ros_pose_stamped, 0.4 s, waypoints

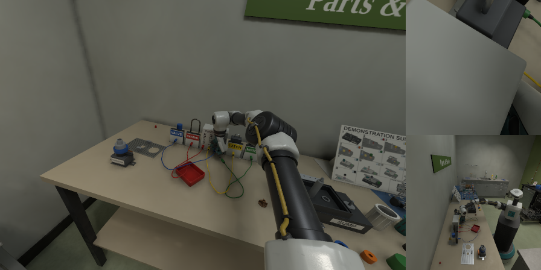R 555 -594 22, 50 14 -86, -73 -47 -50, 0, tips 16 36 105, 18 57 108, 6 45 63, -10 42 56, -22 42 51. Base. Head -43 20. Camera 154 -66 464, 61 -64 -46, -67 -73 13
pose: {position: {x: 0.5547, y: -0.5944, z: 0.0224}, orientation: {x: -0.837, y: 0.477, z: -0.186, w: 0.192}}
gripper: {position: 0.0000}
thumb: {thumb_x: 0.0155, thumb_y: 0.0357, thumb_z: 0.1053}
index: {index_x: 0.0184, index_y: 0.0569, index_z: 0.1079}
middle: {middle_x: 0.0062, middle_y: 0.0446, middle_z: 0.0633}
ring: {ring_x: -0.0102, ring_y: 0.0418, ring_z: 0.0560}
little: {little_x: -0.0218, little_y: 0.0416, little_z: 0.0511}
base: {forward: 0.0000, left: 0.0000, turn_left: 0.000}
head: {pan: -0.751, tilt: 0.348}

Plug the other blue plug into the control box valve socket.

pose: {position: {x: 0.5615, y: -0.6048, z: 0.0226}, orientation: {x: -0.837, y: 0.476, z: -0.189, w: 0.192}}
thumb: {thumb_x: 0.0218, thumb_y: 0.0603, thumb_z: 0.0890}
index: {index_x: 0.0246, index_y: 0.0326, index_z: 0.0894}
middle: {middle_x: 0.0062, middle_y: 0.0447, middle_z: 0.0633}
ring: {ring_x: -0.0100, ring_y: 0.0417, ring_z: 0.0564}
little: {little_x: -0.0213, little_y: 0.0413, little_z: 0.0513}
